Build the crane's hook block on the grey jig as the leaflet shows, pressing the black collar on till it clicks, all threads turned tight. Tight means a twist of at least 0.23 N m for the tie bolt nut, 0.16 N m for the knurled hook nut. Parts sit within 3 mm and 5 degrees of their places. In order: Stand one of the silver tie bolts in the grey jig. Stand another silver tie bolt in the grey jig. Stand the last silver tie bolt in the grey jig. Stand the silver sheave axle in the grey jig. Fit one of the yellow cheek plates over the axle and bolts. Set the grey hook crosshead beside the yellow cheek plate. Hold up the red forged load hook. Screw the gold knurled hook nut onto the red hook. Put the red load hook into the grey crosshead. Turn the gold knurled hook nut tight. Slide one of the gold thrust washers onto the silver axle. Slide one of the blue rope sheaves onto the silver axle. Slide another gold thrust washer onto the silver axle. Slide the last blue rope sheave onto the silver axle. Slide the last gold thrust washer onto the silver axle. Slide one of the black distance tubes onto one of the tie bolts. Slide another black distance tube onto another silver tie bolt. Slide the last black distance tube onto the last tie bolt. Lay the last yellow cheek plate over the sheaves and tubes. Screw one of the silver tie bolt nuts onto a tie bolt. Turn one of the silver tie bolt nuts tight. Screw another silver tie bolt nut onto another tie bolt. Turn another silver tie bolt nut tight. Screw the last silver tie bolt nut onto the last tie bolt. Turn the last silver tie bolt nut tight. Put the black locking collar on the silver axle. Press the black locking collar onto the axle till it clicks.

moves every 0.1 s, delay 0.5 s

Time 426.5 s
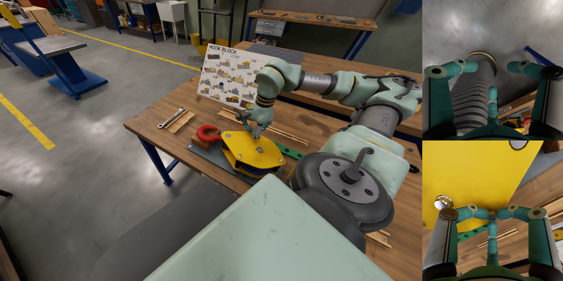C550 R542611347500600500523500597016t500484633i514508632m486508632e608555324 L357581244500600500432500573057t500536638i532482638m468482638e367533175 E463550

R500499498501575500500
R500499499500575500500
R500499498500575500500m512494491
R500499498500575500500
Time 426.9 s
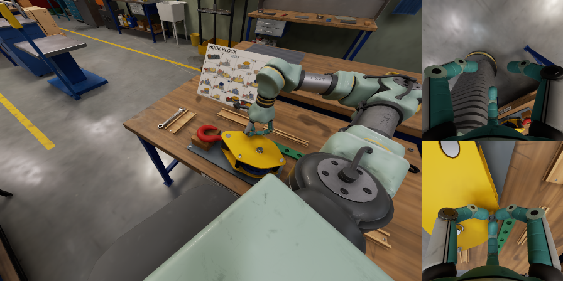C550 R542611347500600499585500553014t500484632i513507632m487508632e608555324 L357581244500600500432500573057t500536638i532482638m468482638e367533175 E463550

R500499498500576500500
R500499499500576500500
R500499499500576500500
R500499499500575500500
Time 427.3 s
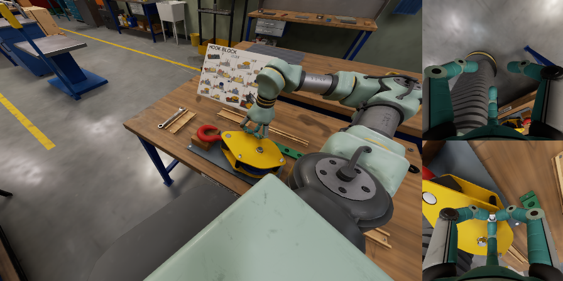C550 R542612347500600500597500476012t500485632i511508631m487506632e608555324 L357581244500600500432500573057t500536638i532482638m468482638e367533175 E463550

R499499499500575500500
R499499499500575500500
R499499499500575500500i491492492
R500499499500575500500
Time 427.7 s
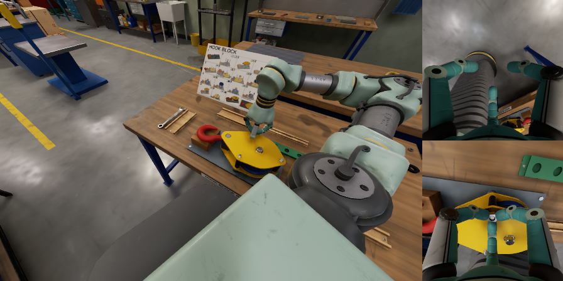C550 R542612347500600500549500413012t500485632i511508631m487506632e608555324 L357580244500600500432500573057t500536638i532482638m468482638e367533175 E463550

R500499500500575500500
R500499500500575500500
R500499500500576500500
R500499500500576500500
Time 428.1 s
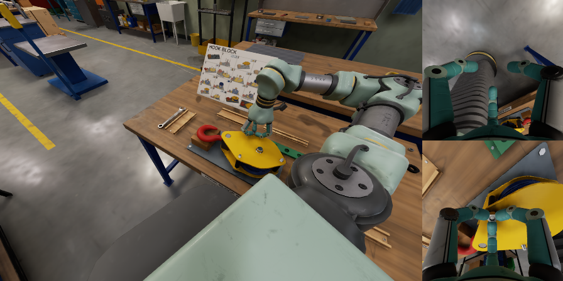C550 R542612347500600500470500404012t500485632i511508631m487506632e608555324 L357580244500600500432500573057t500536638i532482638m468482638e367533175 E463550

R500499500500576500500
R500499500500571500500t500506497i493494495m510496494
R500499500500553500500t500502499i497498498m503499498
Rt500499500i501500500m499500500
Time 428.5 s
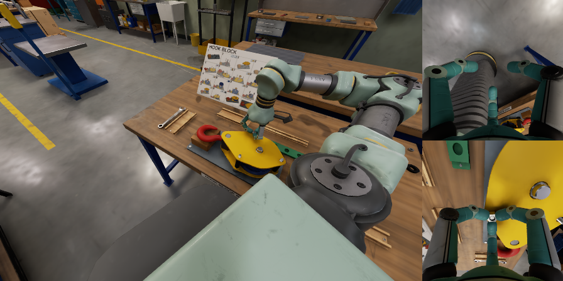C550 R542612347500600500411500455012t500485632i512507631m487506632e608555324 L357581244500600500432500573057t500536638i532482638m468482638e367533175 E463550

Rt500498500i502501500m498501500
Rt500497500i503502500m497501500
R501499499t500496500i503503500m496502500
hold
